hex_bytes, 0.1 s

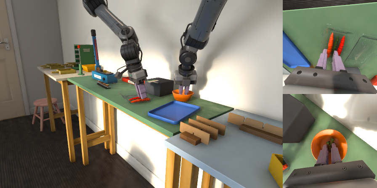R 207 242 854, 6 91 41, 100 -4 -7, 15. L 7 242 823, 27 96 7, -40 4 91, 21. Base. Camera 276, 0 28 96, 100 -1 0

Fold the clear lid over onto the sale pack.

82A8047A3800800800C797F48147A57F480483EC67800800800
